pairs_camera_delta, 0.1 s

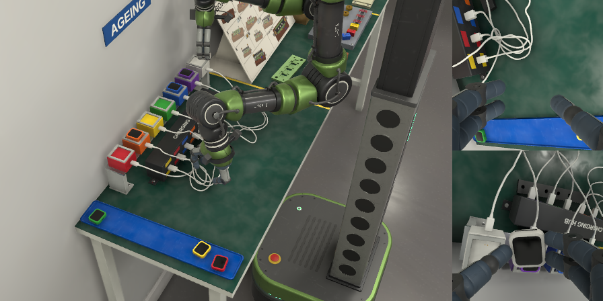R -68 -308 1811, -3 88 47, -6 46 -88, 32, tips 0 -25 146, 12 25 147, -12 25 146. L -47 54 1515, -22 44 87, 66 72 -20, 46, tips 0 32 145, 12 -31 147, -12 -31 146. Base. Camera 1292, 0 -69 -72

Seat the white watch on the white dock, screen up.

R: position x=-11 y=-7 z=+24 rotation rx=+9.6 ry=+7.3 rz=+6.8 grip=-15 thumb thumb_x=+0 thumb_y=+6 thumb_z=-1 index index_x=+0 index_y=-5 index_z=-1 middle middle_x=+0 middle_y=-3 middle_z=-1 | L: position x=-5 y=+46 z=-24 rotation rx=-11.0 ry=+0.6 rz=-8.2 grip=-1 thumb thumb_x=+0 thumb_y=+0 thumb_z=+1 index index_x=+0 index_y=+0 index_z=+0 | base forward=+0 left=+0 turn_left=+0.0
